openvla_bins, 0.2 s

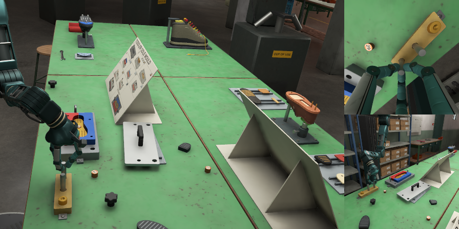R -348 160 1106, -11 89 44, -90 9 -42, 9, tips 0 -14 151, 11 6 151, -10 6 152. Base. Camera 746, 11 -89 -44

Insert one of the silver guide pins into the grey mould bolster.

129 124 126 128 128 128 33 128 128 128 128 128 128 128 128 128 128 128 128
